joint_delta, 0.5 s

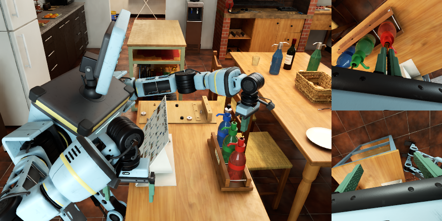R joints 133 58 -74 111 110 -115 -51, 421 -298 359, 0 -1 -100, -94 -34 0, 110. L joints 129 19 -86 39 92 -104 -2, 667 255 311, 1 0 -100, -39 -92 0, 5. Torso joints 411. Base. Camera 699 -749 941, -31 80 -50, 93 37 2

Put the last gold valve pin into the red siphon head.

L493508502517499506509496 B500500500
